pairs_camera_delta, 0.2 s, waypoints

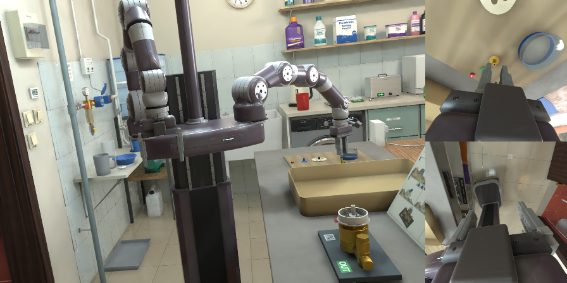R -143 52 1149, 11 97 20, -97 14 -17, 94. L 593 47 1817, 11 97 19, 88 -19 43, 22. Base. Camera 1394, -11 -97 -20

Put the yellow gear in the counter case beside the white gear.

R: position x=+1 y=+0 z=+0 | L: position x=+1 y=+2 z=+1 rotation rx=+0.1 ry=+0.0 rz=+0.0 | base forward=+0 left=+0 turn_left=+0.0
